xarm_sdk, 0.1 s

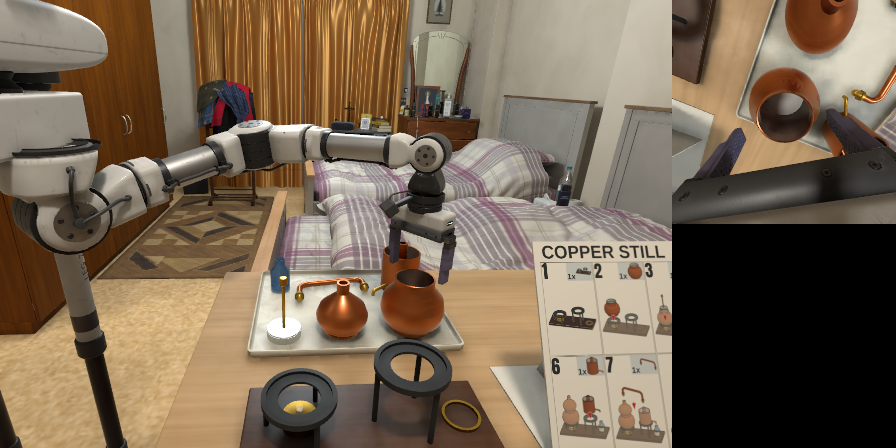R 819 140 140, 0 1 -100, -71 71 0, 106. Base. Camera 667 -556 477, -1 94 -34, 100 3 3
arm.set_servo_cartesian([819.3, 140.4, 140.1, 179.9, 0.3, -135.1])
arm.set_gripper_position(819)
base.move(0.0, 0.0, 0.0)

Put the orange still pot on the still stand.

arm.set_servo_cartesian([818.1, 141.3, 119.2, 179.8, 0.2, -135.1])
